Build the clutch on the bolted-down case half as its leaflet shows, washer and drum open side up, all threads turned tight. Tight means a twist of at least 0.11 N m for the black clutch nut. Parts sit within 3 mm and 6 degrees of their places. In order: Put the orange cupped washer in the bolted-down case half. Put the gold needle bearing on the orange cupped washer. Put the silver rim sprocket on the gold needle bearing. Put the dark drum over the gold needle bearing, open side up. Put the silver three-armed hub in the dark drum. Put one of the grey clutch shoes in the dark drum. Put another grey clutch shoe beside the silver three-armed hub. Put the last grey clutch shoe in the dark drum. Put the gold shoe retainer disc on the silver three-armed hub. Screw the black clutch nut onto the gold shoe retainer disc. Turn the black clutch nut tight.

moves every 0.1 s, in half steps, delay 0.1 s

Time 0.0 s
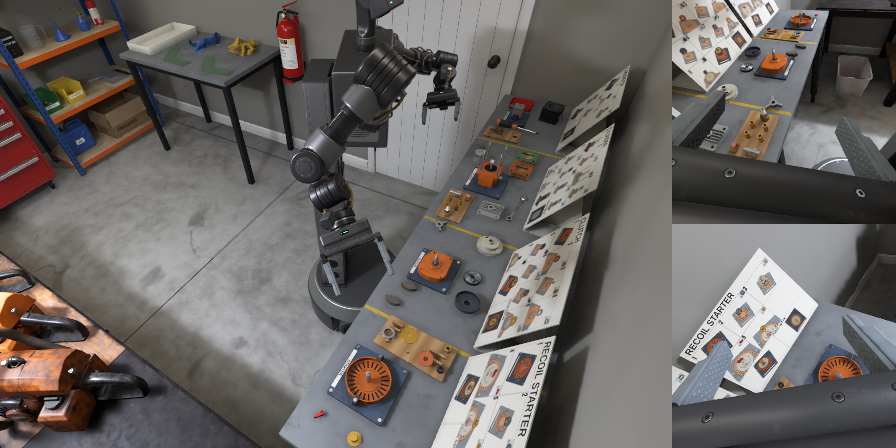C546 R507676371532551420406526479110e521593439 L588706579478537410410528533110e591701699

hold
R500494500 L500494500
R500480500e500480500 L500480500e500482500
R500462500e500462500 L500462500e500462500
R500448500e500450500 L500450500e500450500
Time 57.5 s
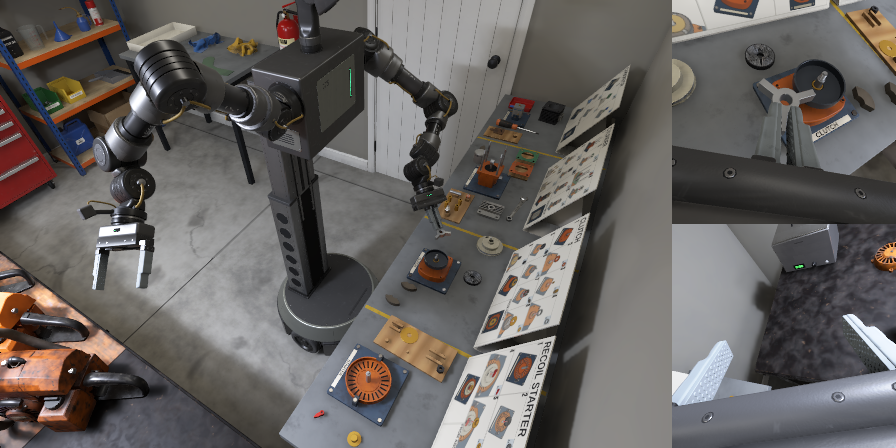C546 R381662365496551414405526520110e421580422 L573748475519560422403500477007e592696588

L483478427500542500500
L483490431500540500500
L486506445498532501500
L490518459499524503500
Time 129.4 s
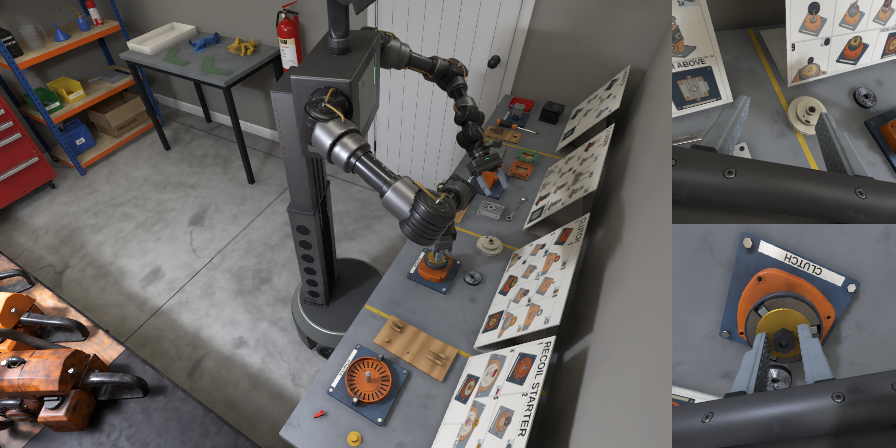C546 R570758457501600500470500596028e544663408 L630736509536557426410500456067e605682624

R500500500500380500500
R500500500500378500500e508484503
R500498500500380500500
R500498500500380500500
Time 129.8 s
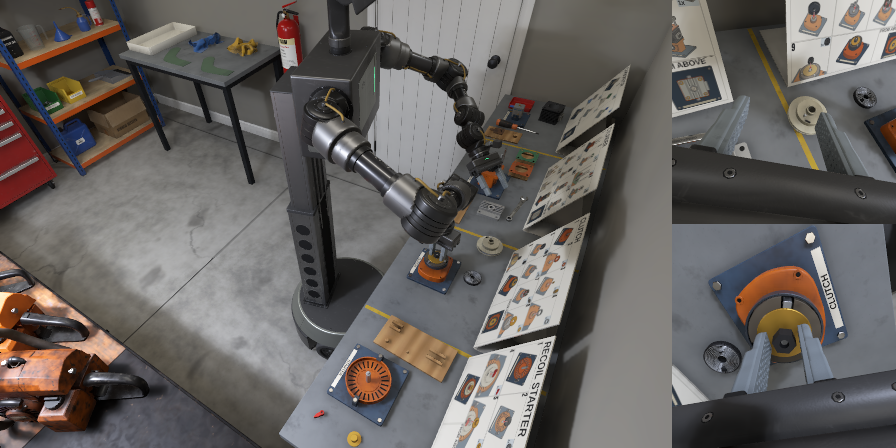C546 R570758457500600501415500553028e546661408 L630736509536557426410500456067e605682623

R498500500500380500500
R500500500500380500500e513480506
R500500500500380500500
R500498500500382500500
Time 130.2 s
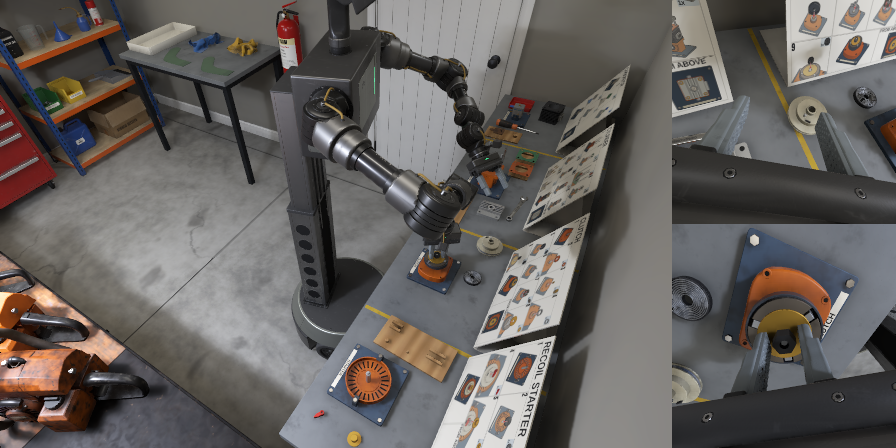C546 R570758457500600501403500476028e548658409 L630736509536557426410500456067e605683623

R500500500500380500500
R500500500500380500500
R500500500500380500500e513480508
R498498500500380500500
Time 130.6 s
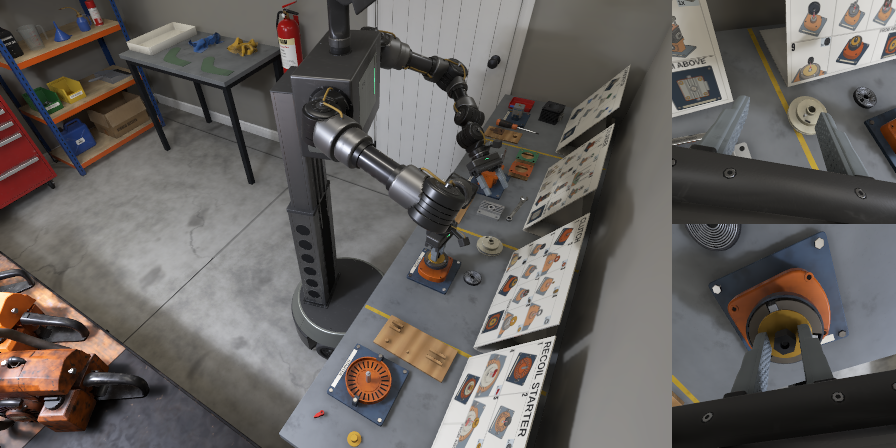C546 R570758457499600500450500414028e549655410 L630736509536557426410500456067e605682623

R500498500500378500500
R500500500500380500500
R500500500502382500500
R498500500500380500500
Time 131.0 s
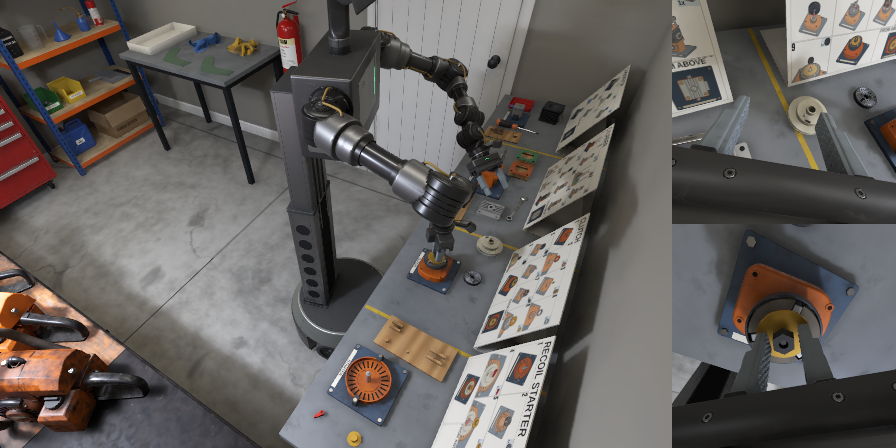C546 R570758457499600500537500407028e551652412 L630736509536557426410500456067e605682624

R500498500500380500500e502496502
R500498500500380500500
R500500498500380500500
R500500500500380500500e500500500
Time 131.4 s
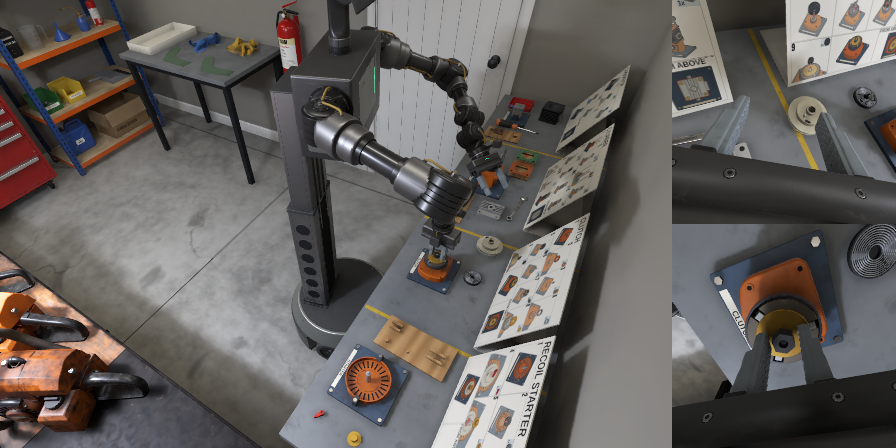C546 R570758457500600499589500454028e552651412 L630736509536557426410500456067e605682623

R500500500500380500500
R500500500500380502500
R500500500500404502472
R500498500500448500500
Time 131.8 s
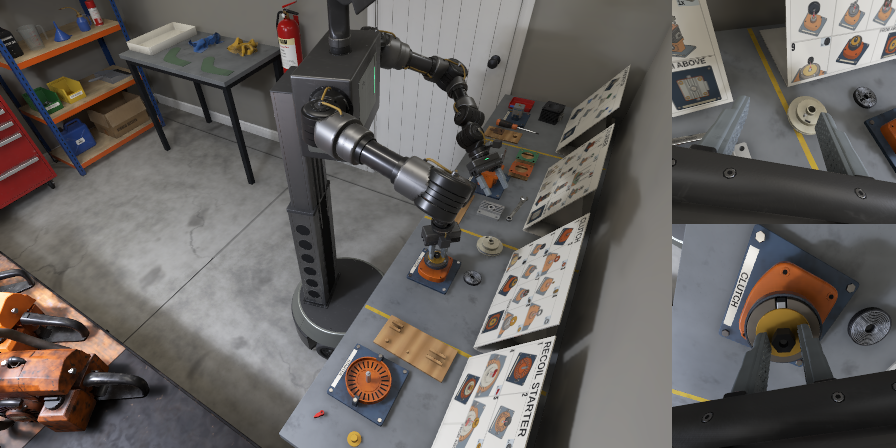C546 R570758457500600499595500531028e553650413 L630736509536557426410500456067e605682623

hold
hold
R500500500
hold
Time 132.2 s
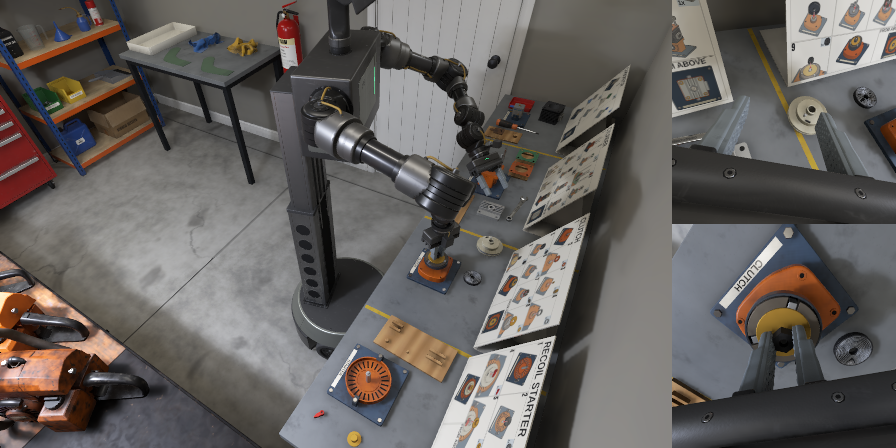C546 R570758457500600499590500544018e553650413 L630736509536557426410500456067e605682624

R500500500500524500500
R500500500500566500500
R500500500500602500500
R500500500500618500500
